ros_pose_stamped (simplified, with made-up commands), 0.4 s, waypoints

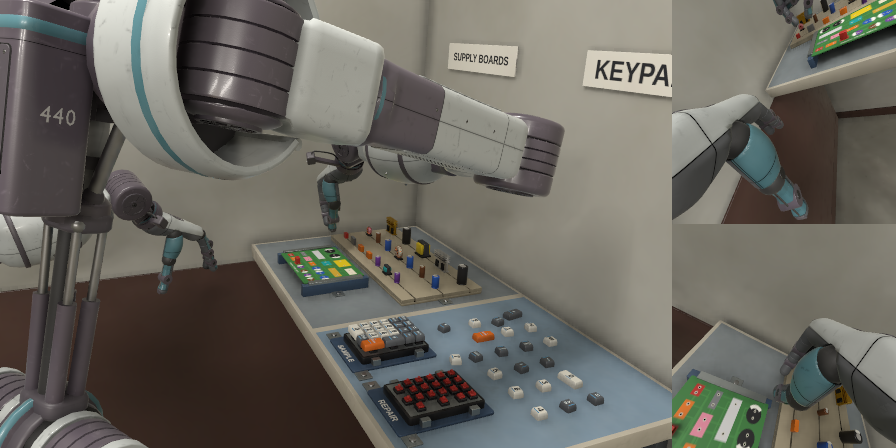R 703 134 83, 0 1 -100, 65 76 1, 8, tips 22 38 153, 23 78 155, 9 54 92. L 425 338 -13, 5 2 -100, -100 2 -5, 119, tips 21 14 152, 30 -130 154, 6 -130 154. Base. Camera -410 -621 528, 79 52 -32, 56 -83 2
right_pose: {position: {x: 0.7030, y: 0.1335, z: 0.0832}, orientation: {x: -0.349, y: -0.937, z: -0.004, w: 0.002}}
right_gripper: {position: 0.0077}
right_thumb: {thumb_x: 0.0216, thumb_y: 0.0382, thumb_z: 0.1532}
right_index: {index_x: 0.0233, index_y: 0.0782, index_z: 0.1547}
right_middle: {middle_x: 0.0087, middle_y: 0.0544, middle_z: 0.0924}
left_pose: {position: {x: 0.4253, y: 0.3384, z: -0.0127}, orientation: {x: -0.700, y: 0.714, z: -0.012, w: 0.025}}
left_gripper: {position: 0.1190}
left_thumb: {thumb_x: 0.0214, thumb_y: 0.0135, thumb_z: 0.1519}
left_index: {index_x: 0.0300, index_y: -0.1296, index_z: 0.1536}
left_middle: {middle_x: 0.0058, middle_y: -0.1301, middle_z: 0.1545}
base: {forward: 0.0000, left: 0.0000, turn_left: 0.000}

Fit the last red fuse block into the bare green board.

right_pose: {position: {x: 0.7811, y: 0.1396, z: 0.0652}, orientation: {x: -0.347, y: -0.938, z: -0.003, w: 0.001}}
right_gripper: {position: 0.0080}
right_thumb: {thumb_x: 0.0219, thumb_y: 0.0380, thumb_z: 0.1532}
right_index: {index_x: 0.0231, index_y: 0.0780, index_z: 0.1551}
right_middle: {middle_x: 0.0087, middle_y: 0.0542, middle_z: 0.0930}
left_pose: {position: {x: 0.4251, y: 0.3385, z: -0.0134}, orientation: {x: -0.700, y: 0.714, z: -0.012, w: 0.025}}
base: {forward: -0.0001, left: 0.0000, turn_left: 0.000}
